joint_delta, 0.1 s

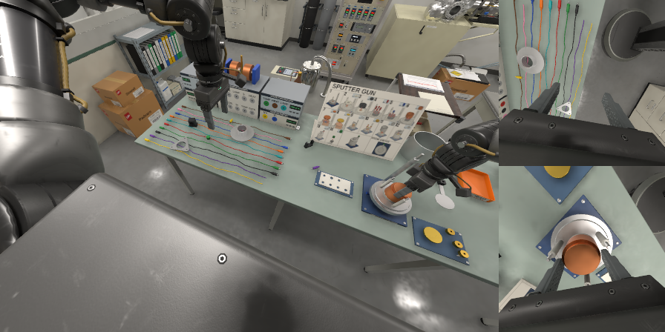R joints 94 32 -124 64 -62 16 -115, 620 -389 973, 0 0 -100, -87 49 0, 70. L joints 127 41 -123 115 -72 22 -110, 480 310 1182, 0 0 -100, -100 -1 0, 80. Torso joints 863. Base. Camera 115 30 1547, 51 23 -82, 41 -91 0

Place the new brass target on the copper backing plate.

R511503502511491500504500 L500501500501500500500500 B500500500
